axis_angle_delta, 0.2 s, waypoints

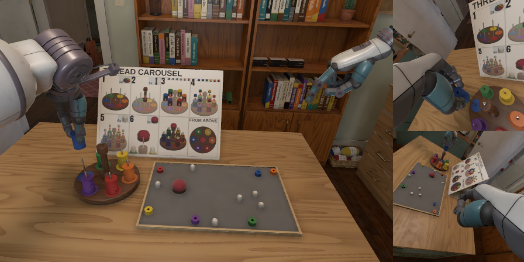R 802 -261 251, 0 0 -100, 39 92 0, 0, tips 44 96 117, 40 136 150, 8 50 80. L 802 450 171, 0 0 -100, -82 -57 0, 23, tips 21 -36 153, 34 -79 154, 9 -79 155. Camera 181 204 530, 86 -10 -50, -10 -99 3

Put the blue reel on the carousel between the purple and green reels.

right position: 0.0 0.0 0.0; thumb: 0.0 0.0 0.0; index: 0.0 0.0 0.0; middle: 0.0 -0.1 0.0
left position: 0.1 0.1 -2.1; rotation: 0.76 -0.64 -0.10 0.3; gripper: 0.8; thumb: 0.0 -0.7 -0.2; index: -0.1 0.3 -0.1; middle: 0.0 0.5 -0.2
